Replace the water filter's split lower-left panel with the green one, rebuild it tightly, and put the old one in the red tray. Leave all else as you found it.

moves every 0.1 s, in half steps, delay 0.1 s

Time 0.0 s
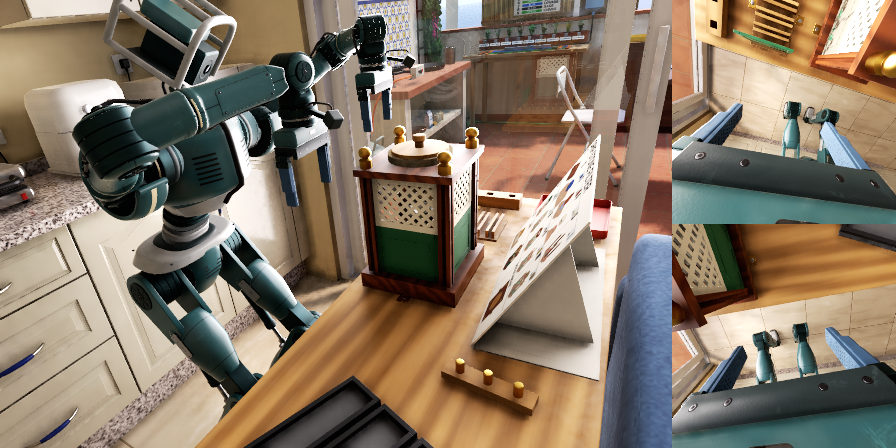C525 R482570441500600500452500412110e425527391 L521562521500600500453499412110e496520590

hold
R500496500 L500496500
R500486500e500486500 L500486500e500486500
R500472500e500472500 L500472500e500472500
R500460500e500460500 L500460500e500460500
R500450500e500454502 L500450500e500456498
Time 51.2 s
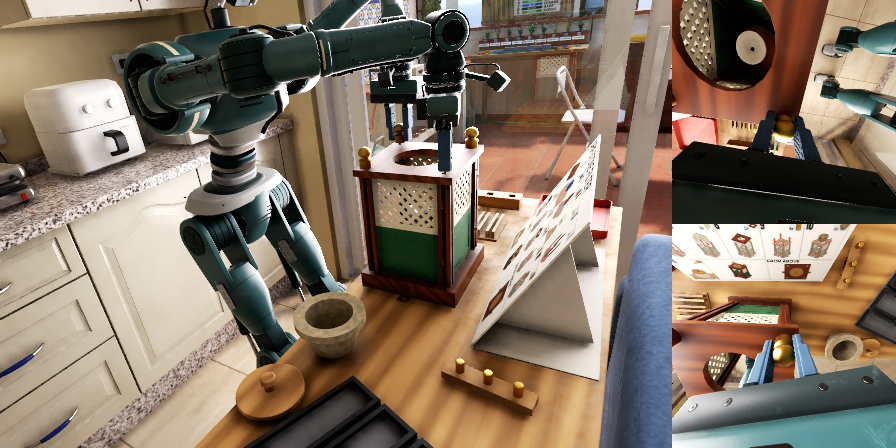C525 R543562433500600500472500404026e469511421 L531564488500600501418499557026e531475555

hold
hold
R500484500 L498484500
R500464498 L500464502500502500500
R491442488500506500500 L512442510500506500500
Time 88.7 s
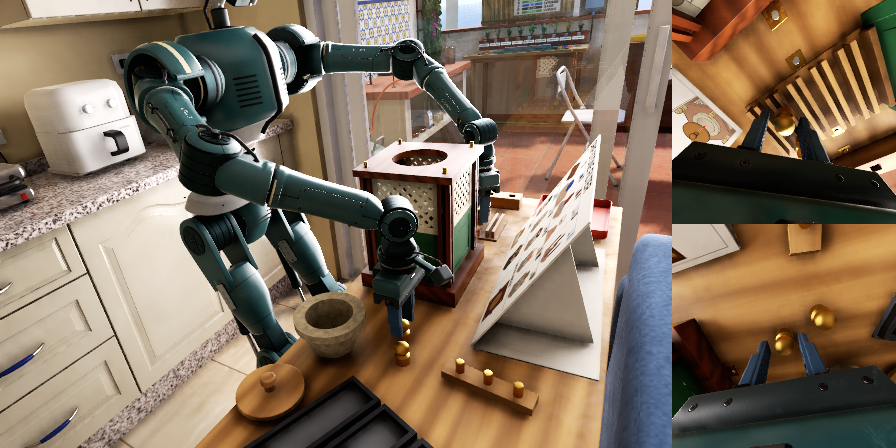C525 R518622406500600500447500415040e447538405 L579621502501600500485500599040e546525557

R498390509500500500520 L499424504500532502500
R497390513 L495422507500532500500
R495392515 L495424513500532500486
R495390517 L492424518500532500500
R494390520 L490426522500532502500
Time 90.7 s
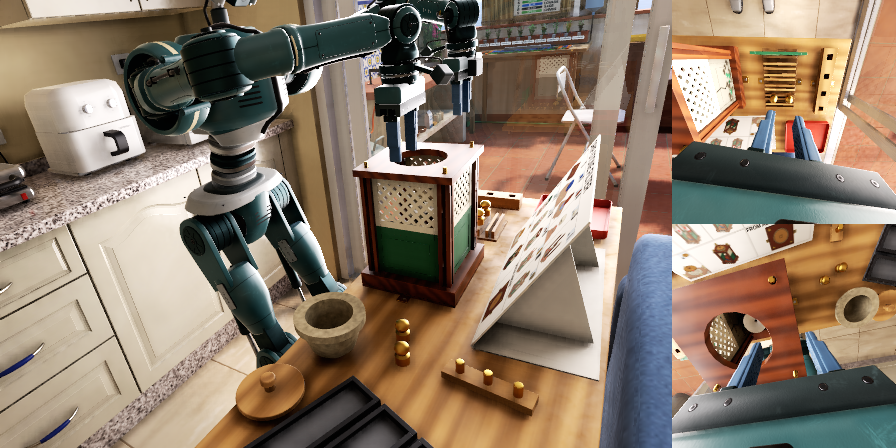C525 R527558444500600500447500415060e459509412 L571560517500600500569500573026e542496585

R500528500
R498544500
R498550500
R498546500
R500534500
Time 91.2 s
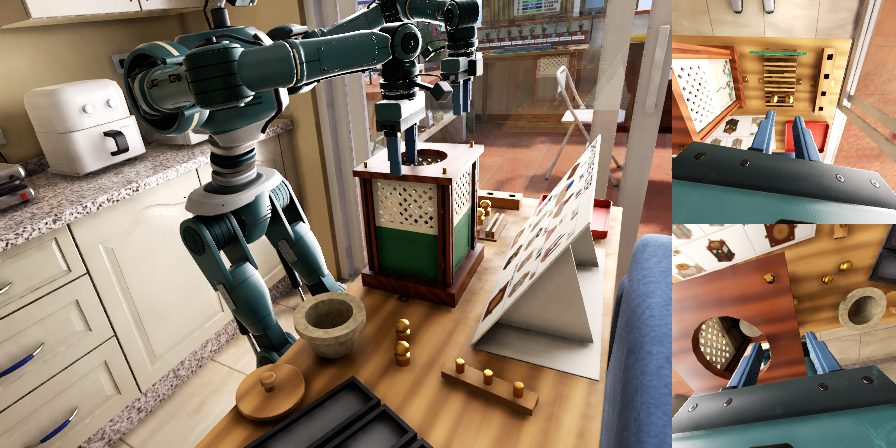C525 R527566444500600500447500415060e459513411 L571560517500600500568500573026e542496585

R498518500
hold
R500500500
R500500500500500498460
R500500500500500498460
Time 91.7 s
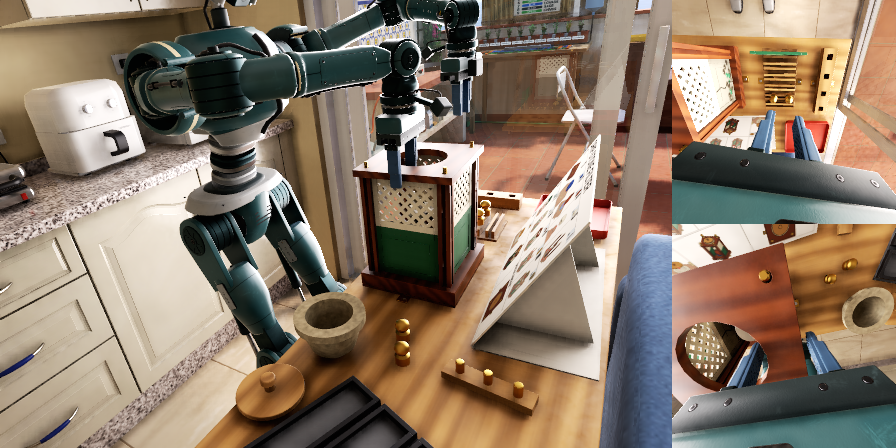C525 R527571444500600500447500415060e459515411 L571560517500600500568500573026e542496585

R500500498500500500460
R500500498500500500460
R500500500500500500490
R500500500500500500490
R500500500500500500490
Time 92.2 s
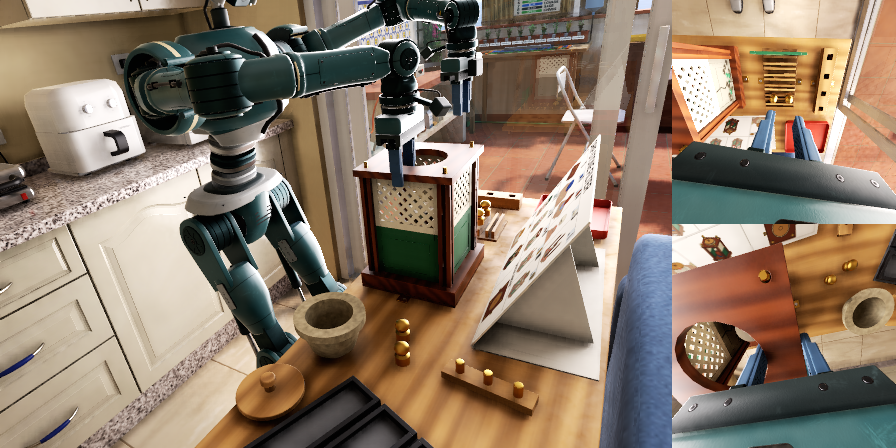C525 R527571444501600500447501415044e458515410 L571560517500600500568500573026e542496585

hold
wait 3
R500484500 L502500500500540500500
R502468500 L502500500500582500500
R502446502500500500500 L500500500500602500500e502506500
R498434498 L498500500500602500500
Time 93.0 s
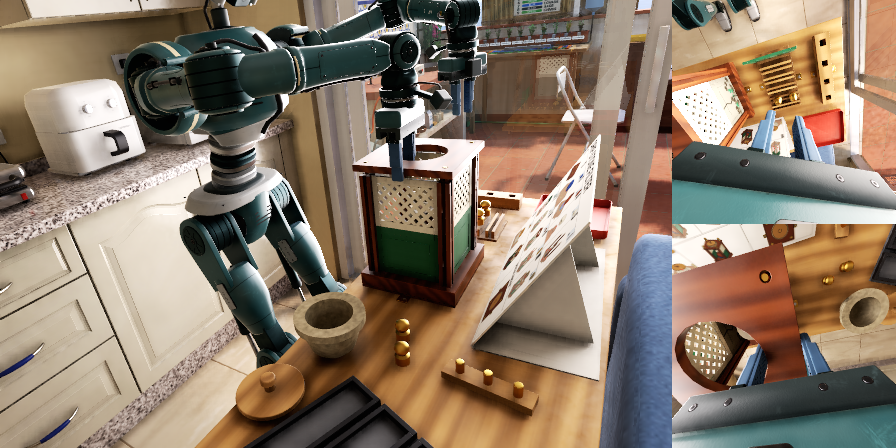C525 R527565444500600499447499415044e459512411 L572560517500600500594500534026e542497585

R488438480 L498498500500602500500
R473454457 L498500500500602500500
R457474433 L500500500500602500500
R448490419 L500500500500604500500e500504502
R445500411 L500500500500604500500
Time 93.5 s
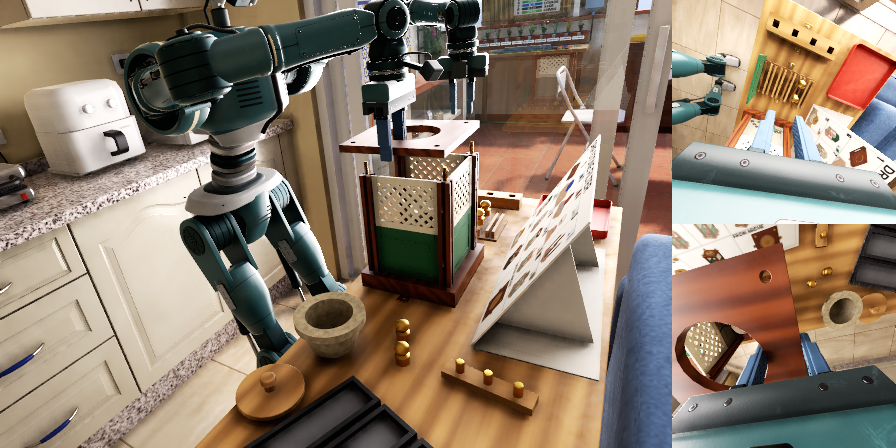C525 R519555431500600500447500415044e448509404 L572560517500600500583500445026e543500585

R445500411e425504465 L500500498500602498500
R445500413e426500470 L500500500500602500500
R445498413 L498500500500596500500
R445498413 L494500491500566502500
R443500414 L486500481500534502500
